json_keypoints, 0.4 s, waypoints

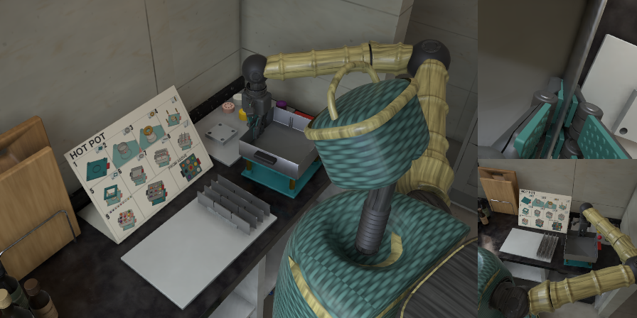R 701 -316 122, -2 -1 -100, 96 28 -2, 3. Base. Camera -230 523 1121, 58 -47 -67, -64 -77 -1
{"arm": {"points": [703.4, -314.0, 241.8, 689.9, -318.9, 122.1, 711.8, -312.4, 121.5]}, "base": [0.0, 0.0, 0.000]}

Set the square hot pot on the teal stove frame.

{"arm": {"points": [702.0, -313.3, 239.4, 683.3, -320.0, 119.6, 718.6, -309.5, 119.2]}, "base": [0.1, 0.0, 0.001]}
